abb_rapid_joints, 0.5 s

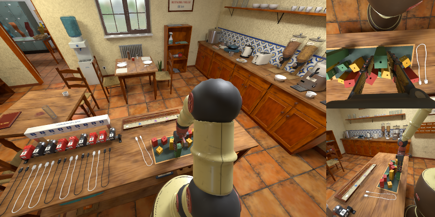R joints 38 -7 37 121 0 29 -15, 313 -220 151, 0 0 -100, 39 92 0, 41. Torso joints 250. Base. Camera 40 138 947, 58 -45 -68, -61 -79 0
MoveAbsJ [38.1,-6.6,37.5,120.7,0.2,28.6,-15.2], vmax, fine, tool0;
g_MoveTo 40.7;
Set_torso [249.6];
Set_base [0.0,0.0,0.0];

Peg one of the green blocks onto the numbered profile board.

MoveAbsJ [38.1,-6.7,37.5,120.8,0.2,28.5,-15.2], vmax, fine, tool0;
g_MoveTo 29.8;
Set_base [0.1,0.1,0.0];
